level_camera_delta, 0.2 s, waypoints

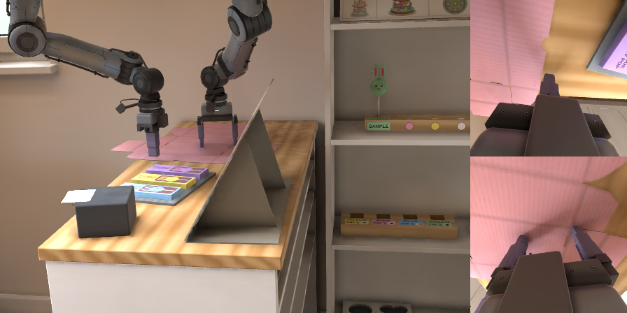R -75 520 1965, 0 100 2, 100 0 2, 93. L -259 503 1821, 0 100 1, -31 1 -95, 0. Base. Camera 534, -1 28 96, 100 5 0

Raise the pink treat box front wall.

R502510494500500501501 L498501497500500500501
